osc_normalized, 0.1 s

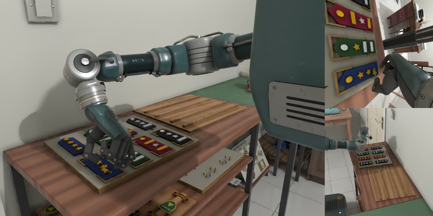R 398 171 888, -4 41 -91, -74 -62 -25, 19, tips 17 23 107, 17 71 108, 6 43 74, -10 40 66, -21 39 60. Base. Camera -37 399 1175, 70 -65 -30, -68 -73 -1

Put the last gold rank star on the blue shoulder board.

[0.000, -0.003, -0.001, 0.042, 0.020, -0.097, 0.60, 0.000, 0.000, 0.000, 0.000, 0.000, 0.000, 0.000, 0.000, 0.000, 0.000, 0.000, 0.000, 0.000, 0.000, 0.000, 0.000, 0.000, 0.000]
